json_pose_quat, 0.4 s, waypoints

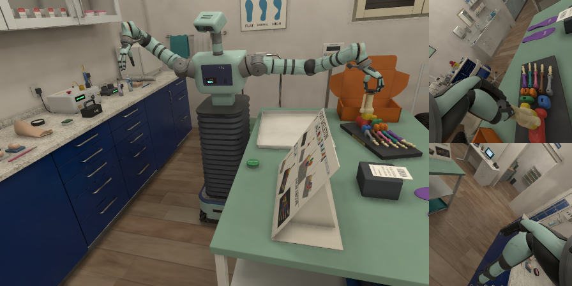R 392 -401 396, 0 0 -100, 100 0 0, 81, tips 13 -10 103, 18 89 104, 3 90 105. L 256 807 221, 0 0 -100, -45 -89 0, 20, tips 17 -23 104, 17 -54 105, 3 -58 105. Base. Camera 1639 437 600, -86 -27 -44, -27 96 -8
{"right": {"position": [0.392, -0.401, 0.396], "rotation": [0.002, -0.707, -0.707, -0.001], "gripper": 0.081, "thumb": [0.013, -0.010, 0.103], "index": [0.018, 0.089, 0.104], "middle": [0.003, 0.090, 0.105]}, "left": {"position": [0.256, 0.807, 0.221], "rotation": [0.000, 0.973, -0.232, 0.000], "gripper": 0.020, "thumb": [0.017, -0.023, 0.104], "index": [0.017, -0.054, 0.105], "middle": [0.003, -0.058, 0.105]}, "base": [0.000, 0.000, 0.000]}

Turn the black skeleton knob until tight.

{"left": {"position": [0.253, 0.806, 0.221], "rotation": [-0.002, 0.822, -0.569, 0.001], "gripper": 0.005, "thumb": [0.012, -0.036, 0.100], "index": [0.017, -0.047, 0.103], "middle": [0.003, -0.055, 0.104]}}
